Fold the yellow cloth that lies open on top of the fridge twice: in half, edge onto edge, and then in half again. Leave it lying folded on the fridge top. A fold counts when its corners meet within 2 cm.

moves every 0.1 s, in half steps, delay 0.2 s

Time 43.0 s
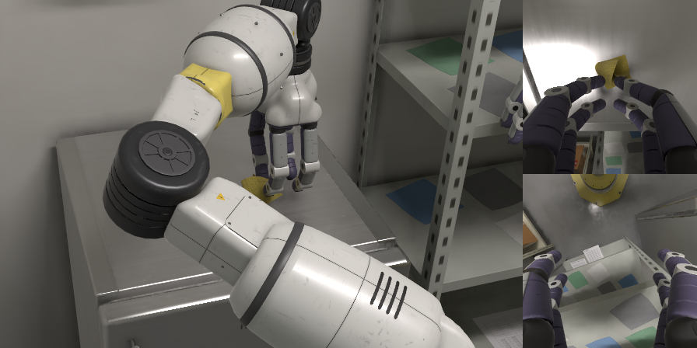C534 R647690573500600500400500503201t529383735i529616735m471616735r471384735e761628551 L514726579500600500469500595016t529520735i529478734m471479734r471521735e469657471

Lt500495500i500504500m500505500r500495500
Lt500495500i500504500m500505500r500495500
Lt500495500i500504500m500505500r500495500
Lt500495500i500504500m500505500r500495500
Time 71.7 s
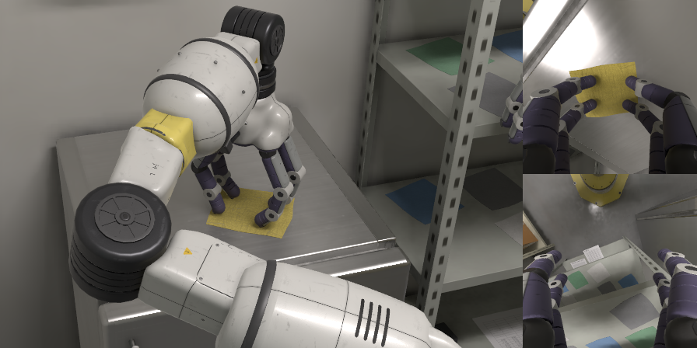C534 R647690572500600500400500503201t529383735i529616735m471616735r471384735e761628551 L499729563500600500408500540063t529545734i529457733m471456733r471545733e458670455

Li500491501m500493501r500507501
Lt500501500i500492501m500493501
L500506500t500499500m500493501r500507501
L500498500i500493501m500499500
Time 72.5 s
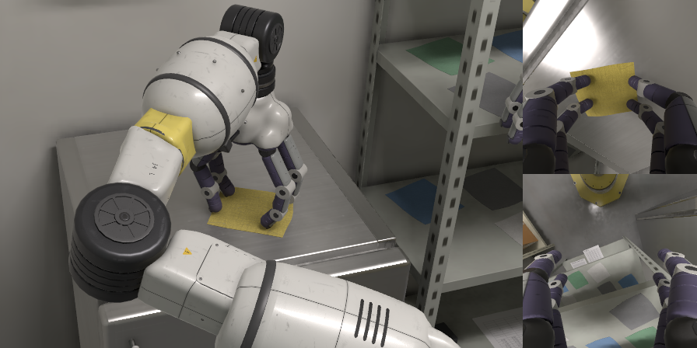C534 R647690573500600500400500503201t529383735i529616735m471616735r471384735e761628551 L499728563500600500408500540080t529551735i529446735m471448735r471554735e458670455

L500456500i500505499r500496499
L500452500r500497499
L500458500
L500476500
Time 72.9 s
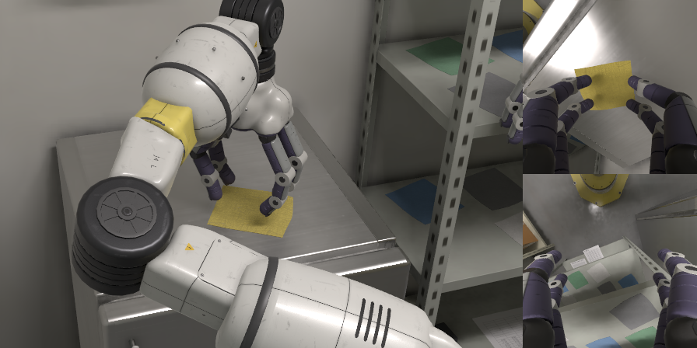C534 R647690573500600500400500503201t529383735i529616735m471616735r471384735e761628551 L499720563500600500408500540076t529550735i529449735m471449735r471551735e459668456

hold
hold
hold
L504510500500492500500t500496499i500504500m500504499r500496500e502494499
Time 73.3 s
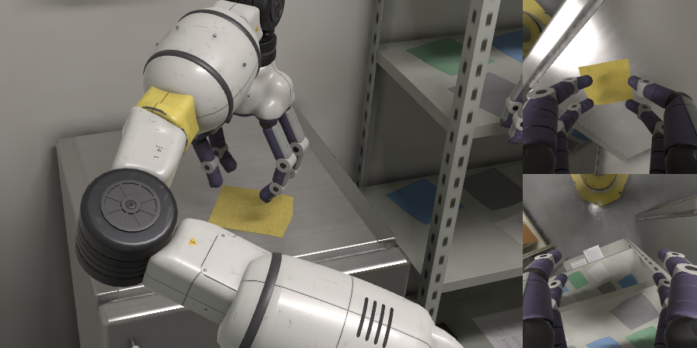C534 R647690573500600500400500503201t529383735i529616735m471616735r471384735e761628551 L499715563500600500408500540075t529550735i529450735m471449735r471550734e460666457

L507520500500482500500t500493499i500509499m500510498r500491499
L512532500500476500500t500497500i500503500m500504500r500497500
L511536498500476500500t500493499i500511498m500511498r500490498
L508540498500482500500t500501501i500498501m500498501r500502501
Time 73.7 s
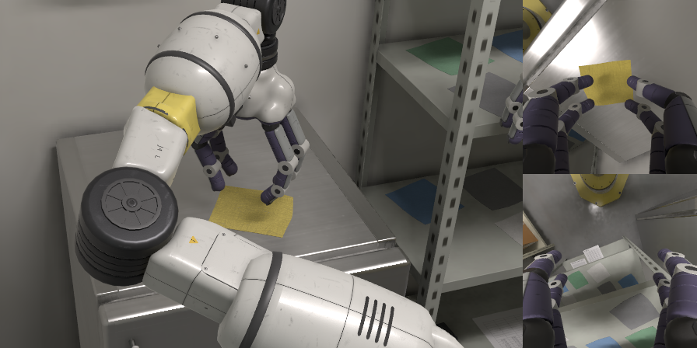C534 R647690572500600500400500503201t529383735i529616735m471616735r471384735e761628551 L500717563500600500406500535068t529547734i529454734m471453734r471547734e460665457

L504540500500488500500
L502536499i500494501r500505501
L502526499t500501500
L500512500
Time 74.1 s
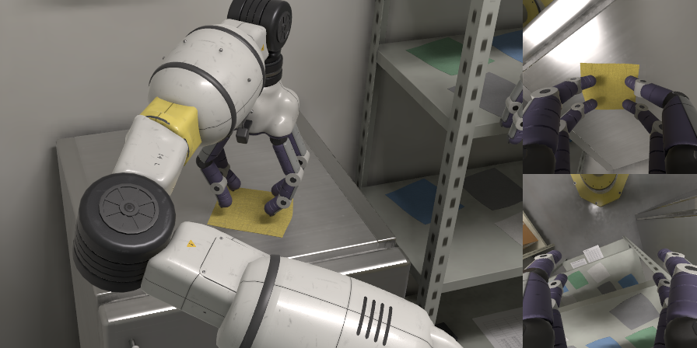C534 R647690572500600500400500503201t529383735i529616735m471616735r471384735e761628551 L501725563499600500402499521063t529545735i529456735m471456734r471544734e459668456

Lm500499500
hold
hold
L500502500
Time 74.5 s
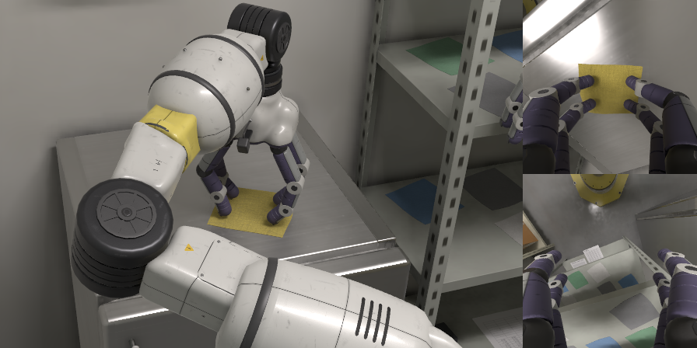C534 R647690573500600500400500503201t529383735i529616735m471616735r471384735e761628551 L501728563500600500402500521067t529546735i529454735m471454735r471546734e459669456

L500506500
L500510500
L500512500
L500514500
hold
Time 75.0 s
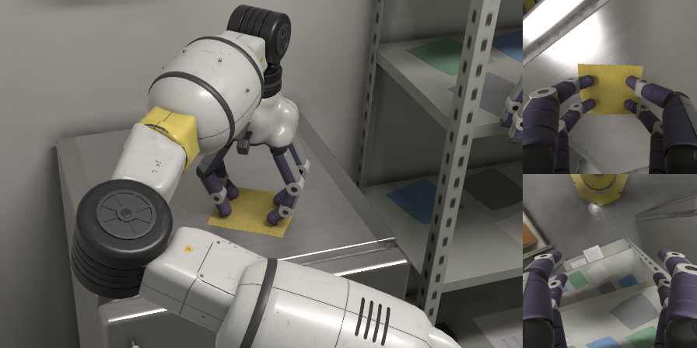C534 R647690573500600500400500503201t529383735i529616735m471616735r471384735e761628551 L501729563500600500402500521067t529546735i529454734m471454735r471546734e459670456

hold
hold
Lt500494500i500504501m500505500r500496501
L500512500
hold
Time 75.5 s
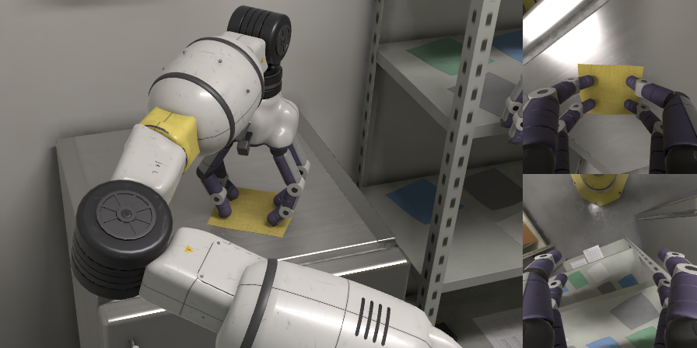C534 R647690572500600500400500503201t529383735i529616735m471616735r471384735e761628551 L501729563500600500402500521067t529546735i529454734m471454735r471546734e459670456

Lt500494500i500505500m500505500r500495500
L499510498t500494500i500505500m500505500r500495500
Lt500494500m500505500r500495500
L499512498t500494500i500504500m500505500r500495500
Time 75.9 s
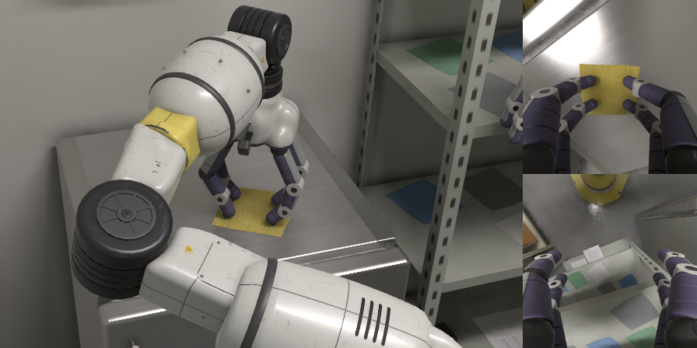C534 R647690572500600500400500503201t529383735i529616735m471616735r471384735e761628551 L502729563500600500402500521055t529538735i529458734m471460734r471542734e459670456

Lt500495500i500504500m500505500r500495500
Lt500495500i500504500m500505500
Lt500495500i500504500m500505500r500496500
Lt500495500i500504500m500505500r500496500
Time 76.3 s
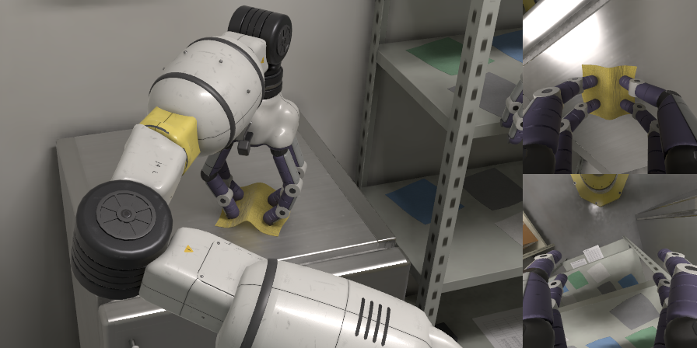C534 R647690572500600500400500503201t529383735i529616735m471616735r471384735e761628551 L501729563500600500402500521043t529531735i529462734m471466734r471536734e459670456

Lt500495500m500505500
Lt500496500i500503501m500504500r500496501
Lt500496501i500498501m500504501
Lt500496500m500504500r500496500
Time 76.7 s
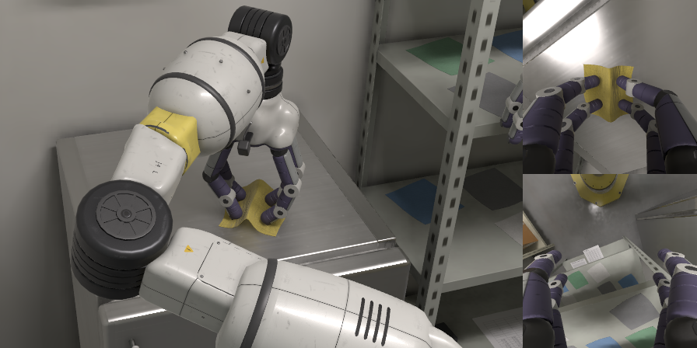C534 R647690572500600500400500503201t529383735i529616735m471616735r471384735e761628551 L501729563500600500402500521034t529526734i529466734m471471734r471533734e459670456

Lt500495500m500505500r500496500
L500512500t500495500m500505500r500495500
Lt500496500m500505500
Lt500496500m500505500r500496500
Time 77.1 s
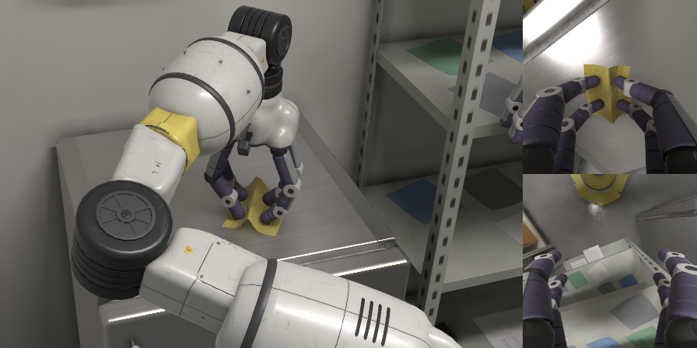C534 R647690572500600500400500503201t529383735i529616735m471616735r471384735e761628551 L501729563500600500402500521027t529520734i529467734m471476734r471528734e459670456

Lt500496500m500505500r500496500
Lt500496500m500505500r500496500
Lt500496501m500505500r500496501
Lt500496501m500505500r500496501
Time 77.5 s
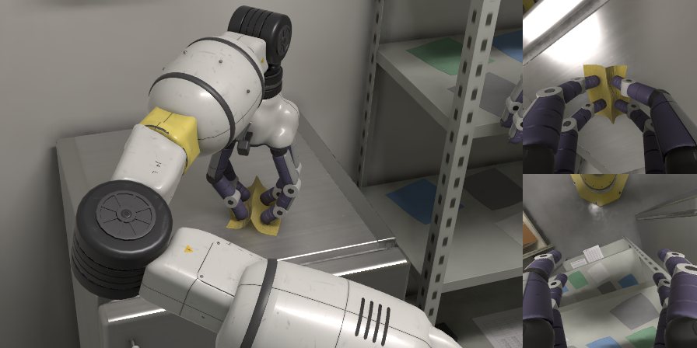C534 R647690572500600500400500503201t529383735i529616735m471616735r471384735e761628551 L501729563500600500402500521022t529514734i529467734m471481735r471523734e459670456

Lt500496501m500505500r500496501
Lt500495500m500505500r500495500
Lt500496500m500506500r500495500
Lm500506499r500495500
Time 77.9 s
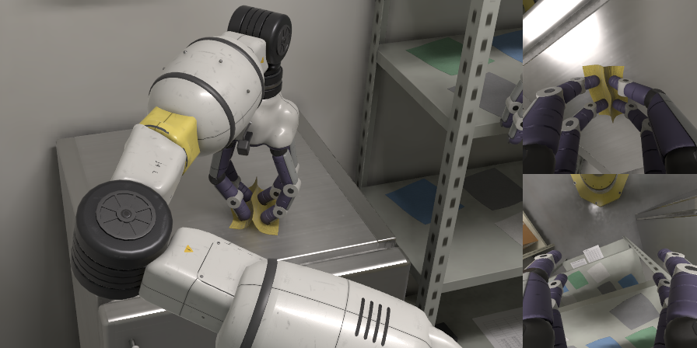C534 R647690572500600500400500503201t529383735i529616735m471616735r471384735e761628551 L501729563499600500402499521017t529508735i529466734m471486735r471518735e459670456

Lm500506499r500495500
Lt500498499i500503500m500505498r500496499
Lt500493497i500511498m500512495r500489496
Lt500489495i500518495m500519491r500483492
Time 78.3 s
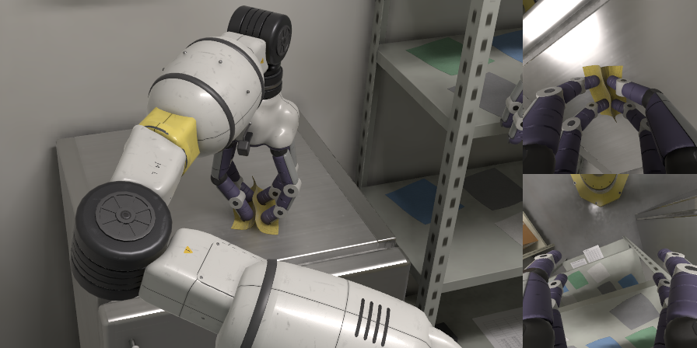C534 R647690572500600500400500503201t529383735i529616735m471616735r471384735e761628551 L502729563500600500402500521014t529505734i529466734m471488735r471515735e458670456

Lt500489495i500516495m500521491r500482492
Li500512496r500481492
hold
hold
L498500501
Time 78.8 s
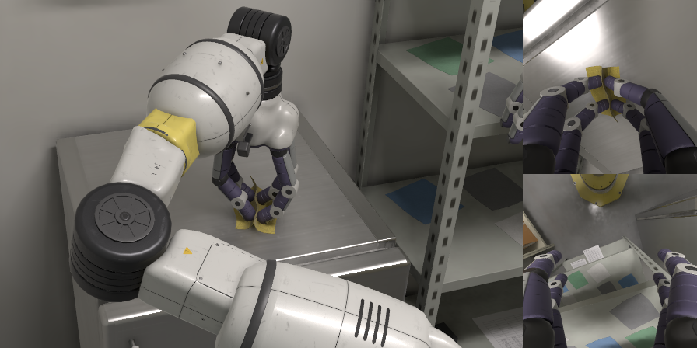C534 R647690572500600500400500503201t529383735i529616735m471616735r471384735e761628551 L502729563500600501402500521000t529500732i529474733m471489734r471514734e458670455

L500490500
L500476500
L500464500500502500500
L502458503502508503500
L501458506505516509500
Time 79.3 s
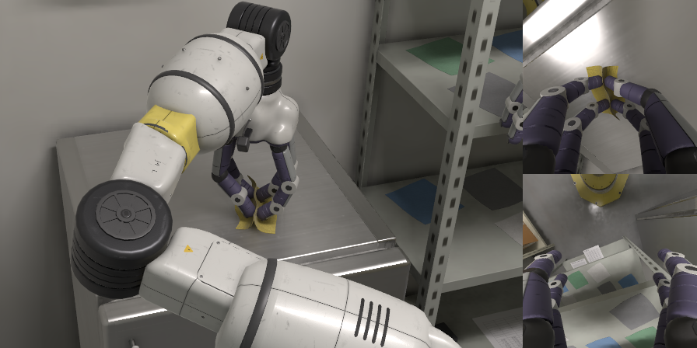C534 R647690573500600500400500503201t529383735i529616735m471616735r471384735e761628551 L501726563500600500402500521000t529500732i529474733m471490735r471514734e459670456

L503460510509524511500
L504468514511528514500
L501482518512530516500e503486494
L503490521512532516500
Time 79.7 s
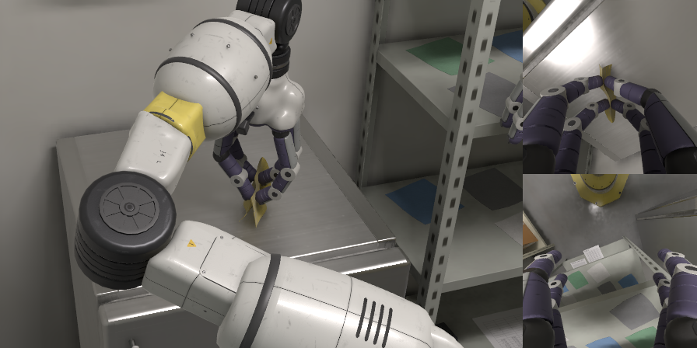C534 R647690573500600500400500503201t529383735i529616735m471616735r471384735e761628551 L502718565495600505406493533000t529500732i529474733m471490735r471514734e460667457

L502494520514532515500
L503496524513532513500
L503500524513530513500
L504500526513532513500
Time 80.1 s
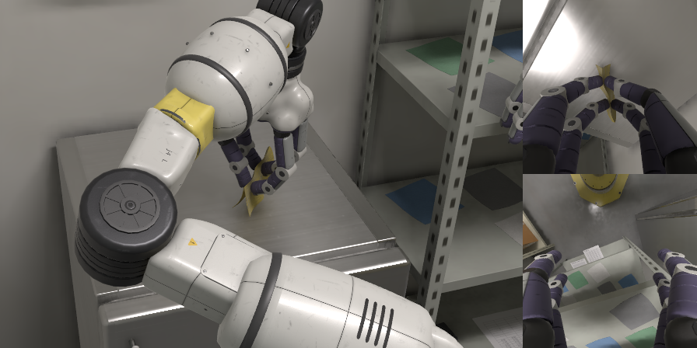C534 R647690573500600500400500503201t529383735i529616735m471616735r471384735e761628551 L502715569486598516418479553000t529500732i529474733m471490735r471514734e460665456

L501500525514532515500
L501502525515532514500
L501504525515530514500
L501506525513530513500
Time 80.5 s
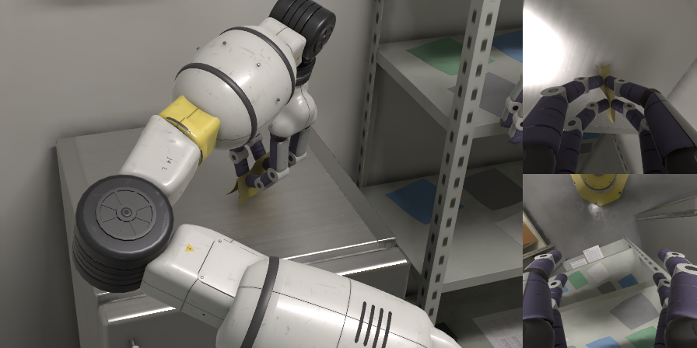C534 R647690572500600500400500503201t529383735i529616735m471616735r471384735e761628551 L502715575480594528435466568000t529500732i529474733m471490735r471514734e459667455

L502506527513532513500e491516480
L499506526513532513500e490516476
L500506523515532514500
L500506523515532514500
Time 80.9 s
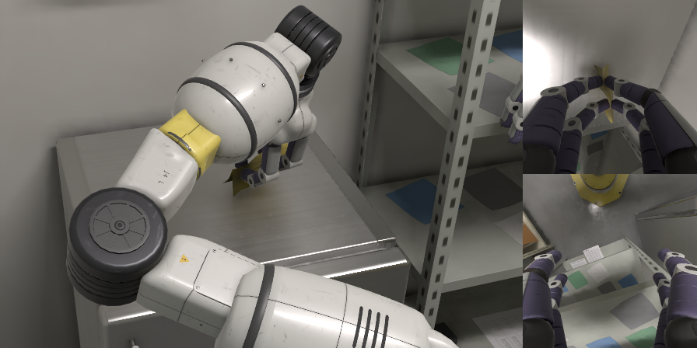C534 R647690573500600500400500503201t529383735i529616735m471616735r471384735e761628551 L502716581479590539452456576000t529500732i529474733m471490735r471514734e458670452

L501508521514532512500
L499508519513532513500
L498510517513532513500
L498510517514532512500
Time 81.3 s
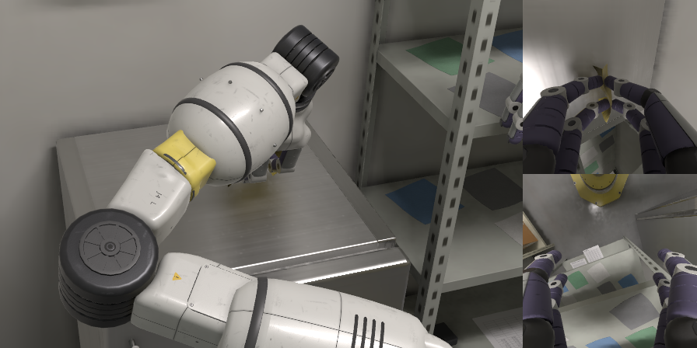C534 R647690573500600500400500503201t529383735i529616735m471616735r471384735e761628551 L502717587480583553479444580000t529500732i529474733m471490735r471514734e455675448

L498508513513528511500
L498506508512522509500
L500504504508514505500
hold
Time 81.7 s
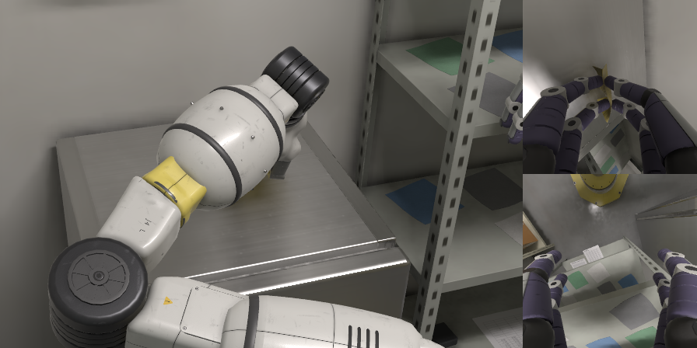C534 R647690572500600500400500503201t529383735i529616735m471616735r471384735e761628551 L502718590485576563501436577000t529500732i529474733m471490735r471514734e453682442

L500500500
hold
hold
hold
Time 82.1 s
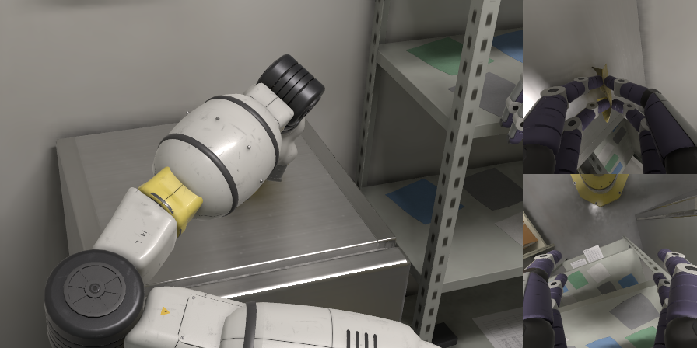C534 R647690573500600500400500503201t529383735i529616735m471616735r471384735e761628551 L502718591486574566505435575000t529500732i529474733m471490735r471514734e452685439

hold
hold
hold
hold
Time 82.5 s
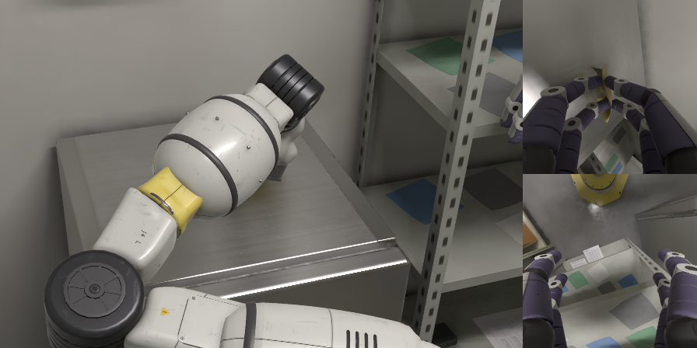C534 R647690573500600500400500503201t529383735i529616735m471616735r471384735e761628551 L502719591487574566505434575000t529500732i529474733m471490735r471514734e452685439

hold
hold
hold
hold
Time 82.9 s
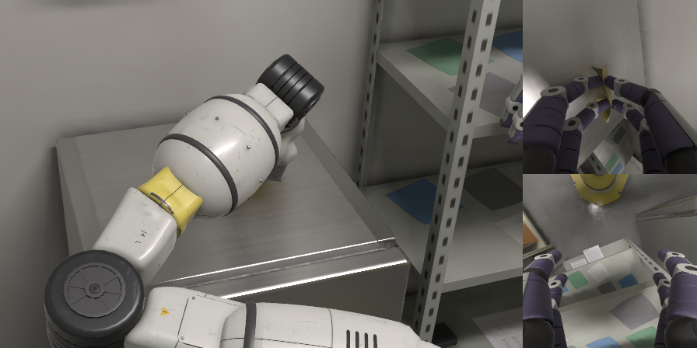C534 R647690573500600500400500503201t529383735i529616735m471616735r471384735e761628551 L502719591487574565505435575000t529500732i529474733m471490735r471514734e452685439

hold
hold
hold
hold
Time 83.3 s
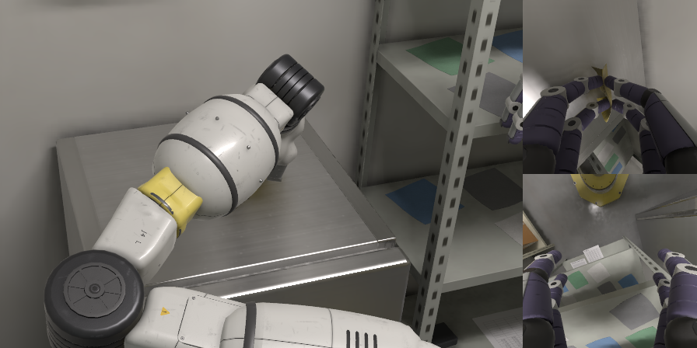C534 R647690573500600500400500503201t529383735i529616735m471616735r471384735e761628551 L502719591487574565505435575000t529500732i529474733m471490735r471514734e452685439

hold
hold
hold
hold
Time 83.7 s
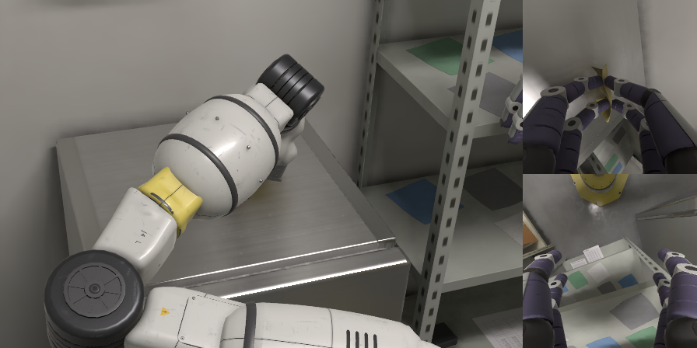C534 R647690573500600500400500503201t529383735i529616735m471616735r471384735e761628551 L502719591487574565505435575000t529500732i529474733m471490735r471514734e452685439

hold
L501488497
L501476495
L501468495
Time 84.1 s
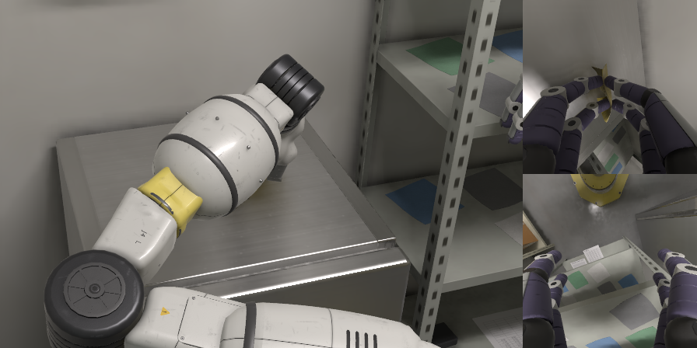C534 R647690573500600500400500503201t529383735i529616735m471616735r471384735e761628551 L502718591487574565505435575000t529500732i529474733m471490735r471514734e452685439

L501472497
L500482500
L500494500
Le502492499
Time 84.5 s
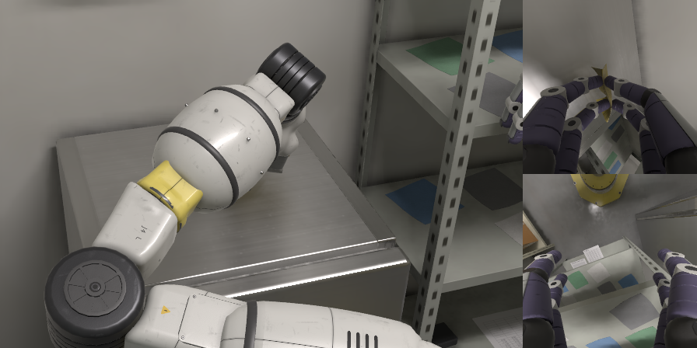C534 R647690573500600500400500503201t529383735i529616735m471616735r471384735e761628551 L502713590487574566505434575000t529500732i529474733m471490735r471514734e452683439

hold
hold
hold
hold
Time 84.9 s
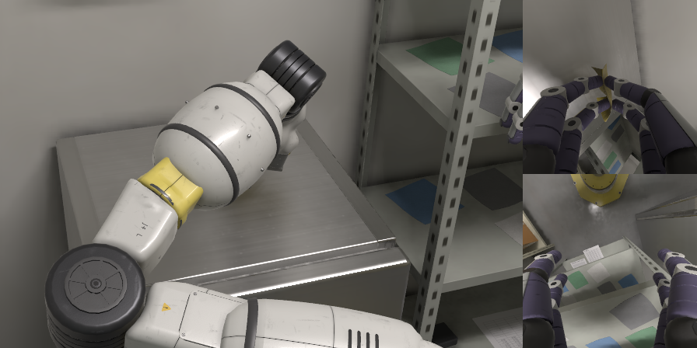C534 R647690573500600500400500503201t529383735i529616735m471616735r471384735e761628551 L502712590487574565505434575000t529500732i529474733m471490735r471514734e453682439

hold
hold
hold
hold
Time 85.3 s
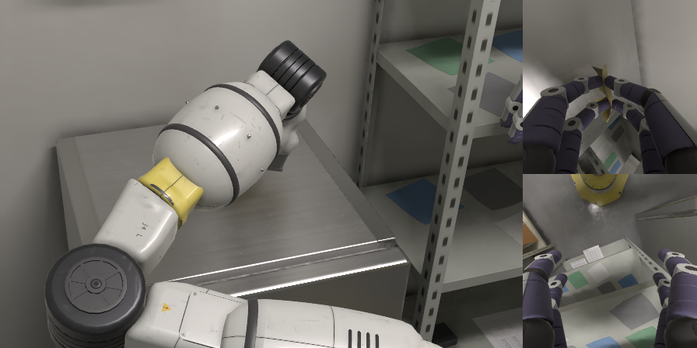C534 R647690573500600500400500503201t529383735i529616735m471616735r471384735e761628551 L502712590486574565505435575000t529500732i529474733m471490735r471514734e453682439

hold
hold
hold
hold
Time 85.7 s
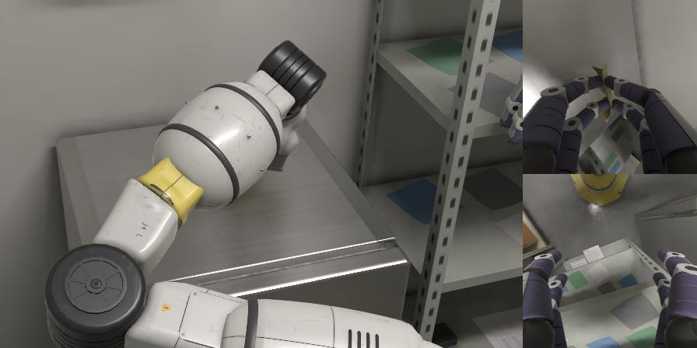C534 R647690573500600500400500503201t529383735i529616735m471616735r471384735e761628551 L502712590487574565505435575000t529500732i529474733m471490735r471514734e453682439

hold
L502500499497496495500
L505498497492490491500
L508498498488484484500
L510498497485480479500
L509498495483476475500
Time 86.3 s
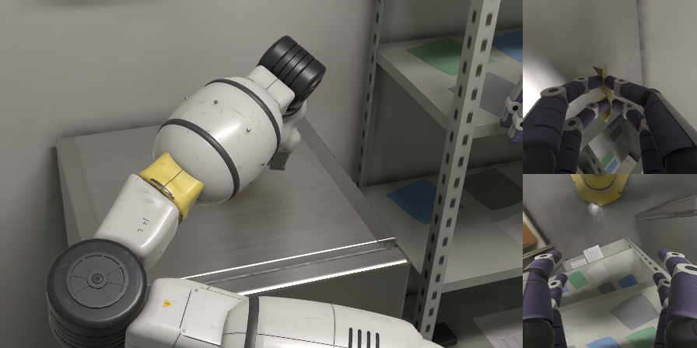C534 R647690573500600500400500503201t529383735i529616735m471616735r471384735e761628551 L503712589487577562499437578000t529500732i529474733m471490735r471514734e453681441

L509498495483476475500
L510498497484478477500
L508498498484478477500
L507498496484476477500
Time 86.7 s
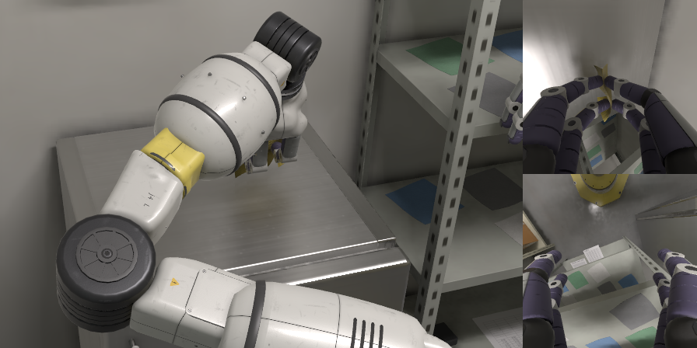C534 R647690573500600500400500503201t529383735i529616735m471616735r471384735e761628551 L505712588492585551475448582000t529500732i529474733m471490735r471514734e455676446

L507500496483476475500e511478523
L507500496483478475500e511478519
L505500497484478477500
L507498496484478477500
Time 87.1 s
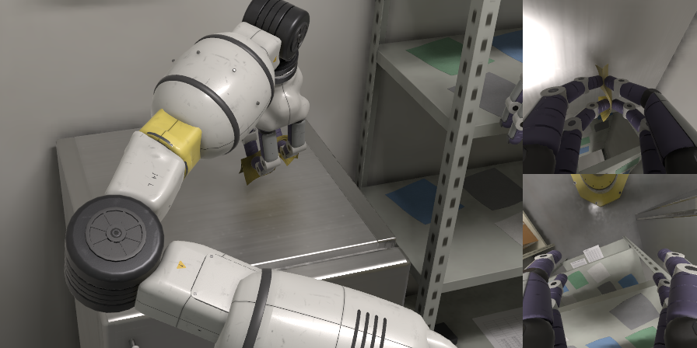C534 R647690572500600500400500503201t529383735i529616735m471616735r471384735e761628551 L507713586501592540453465581000t529500732i529474733m471490735r471514734e457672451

L507500496484478477500
L505502497484478477500
L505502497484476477500
L505502497484478477500
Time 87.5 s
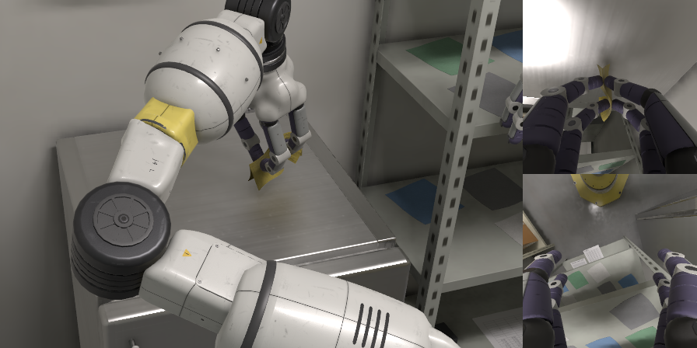C534 R647690573500600500400500503201t529383735i529616735m471616735r471384735e761628551 L509713585511595530436484575000t529500732i529474733m471490735r471515734e458669455

L507500496483478475500
L504500495483478475500
L504502495483476475500
L504502495483476475500
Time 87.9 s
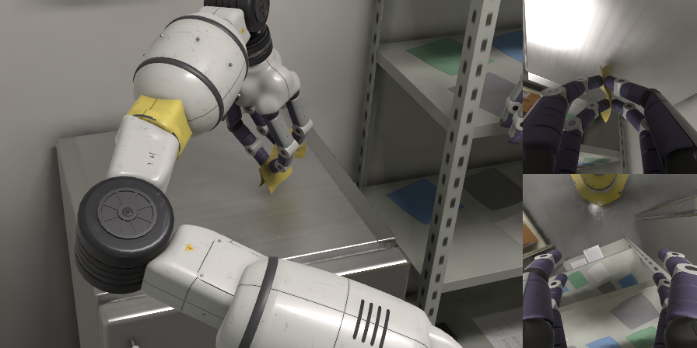C534 R647690573500600500400500503201t529383735i529616735m471616735r471384735e761628551 L511713584524595522423504564000t529500732i529474733m471490735r471515734e459669458

L506502494486478476500
L506502494486478476500
L506502494486478476500
L506502494483476475500e496508493
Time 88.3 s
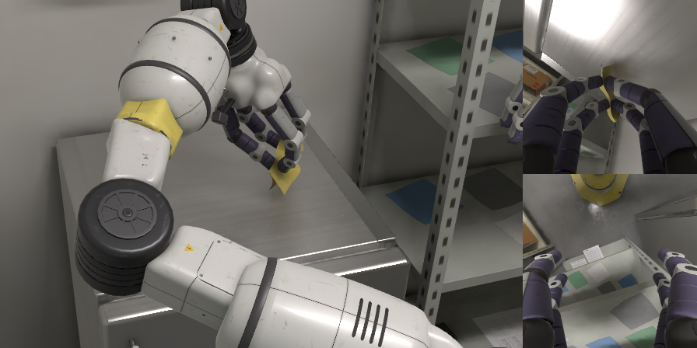C534 R647690573500600500400500503201t529383735i529616735m471616735r471384735e761628551 L513713582537592516416525548000t529500732i529474733m471490735r471515734e459671459

L506502494483476475500e496508493
L508502493483478475500m500520491e495510491
L508504493485478474500
L508504493485478474500
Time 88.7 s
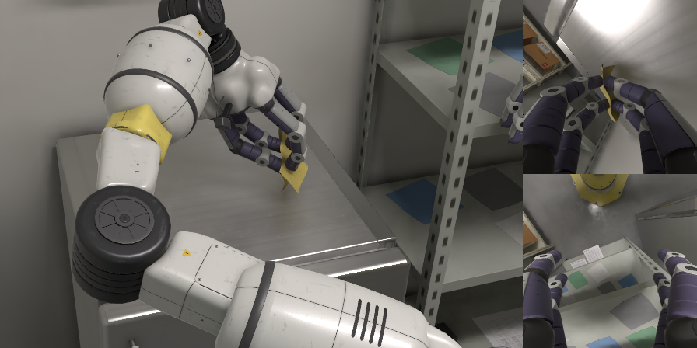C534 R647690572500600500400500503201t529383735i529616735m471616735r471384735e761628551 L515713581550586513416545530000t529500732i529474733m471490735r471515734e458673458

L505502492485478474500
L505504492488482479500
L503502494491486484500
L502500496
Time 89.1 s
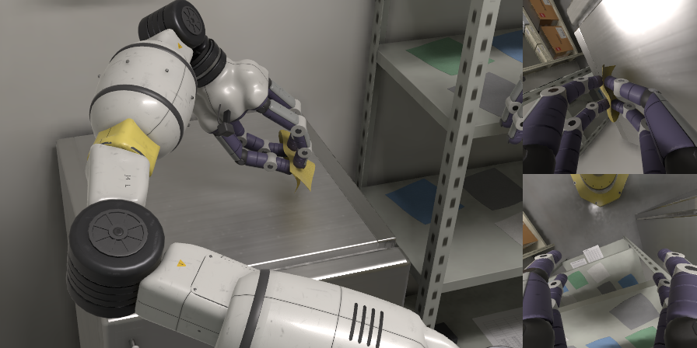C534 R647690573500600500400500503201t529383735i529616735m471616735r471384735e761628551 L517713580562577513422561511000t529500732i529474733m471490735r471515734e456677455

L502500499498498497500
hold
hold
hold
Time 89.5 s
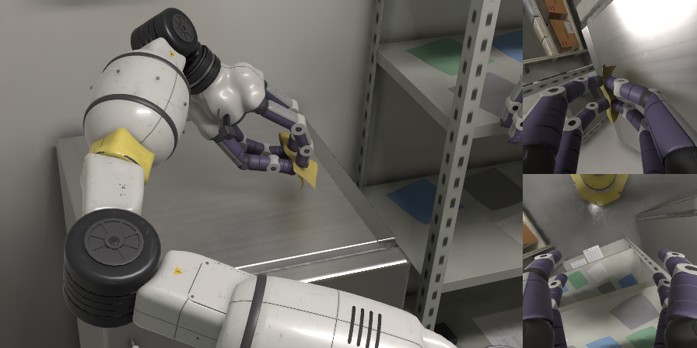C534 R647690573500600500400500503201t529383735i529616735m471616735r471384735e761628551 L517713579566574514425566505000t529500732i529474733m471490735r471515734e455679453

hold
hold
hold
L497510502502500492500
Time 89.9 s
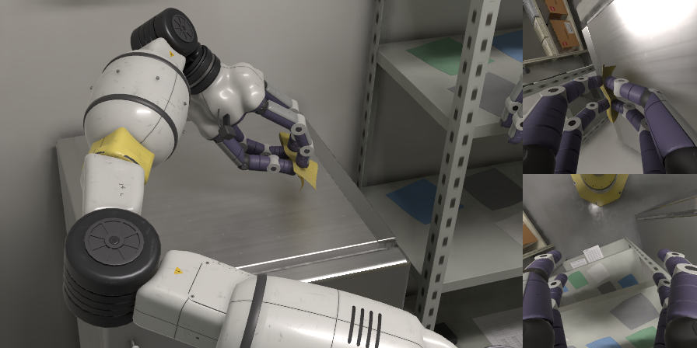C534 R647690573500600500400500503201t529383735i529616735m471616735r471384735e761628551 L517713579566574513425566505000t529500732i529474733m471490735r471515734e455679453

L492520502505500481500
L483532498505500474500
L481534495506500471500
L475532494505498476500
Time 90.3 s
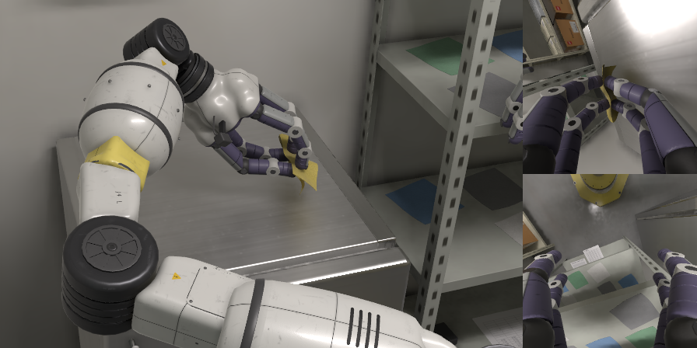C534 R647690573500600500400500503201t529383735i529616735m471616735r471384735e761628551 L517716579571569515430571507000t529500732i529474733m471490735r471515734e455682452

L468530493502498487500
L465524493500500500500
L465520493499500510500
L465520493497500518500
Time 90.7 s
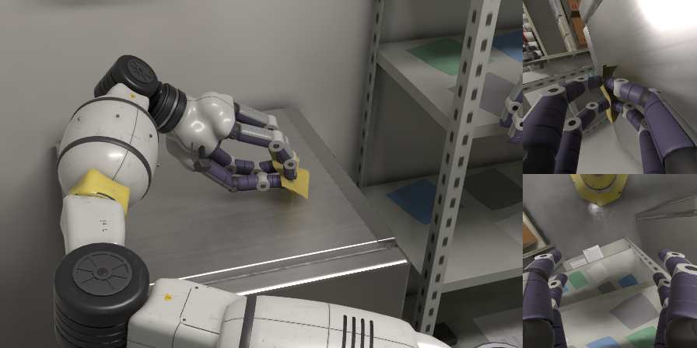C534 R647690573500600500400500503201t529383735i529616735m471616735r471384735e761628551 L512722578580558517440580508000t529500732i529474733m471490735r471515734e453689448

L465520493495500524500
L469516495495500526500
L475510496494500525500e506472510
L485504497496500516500e505478504
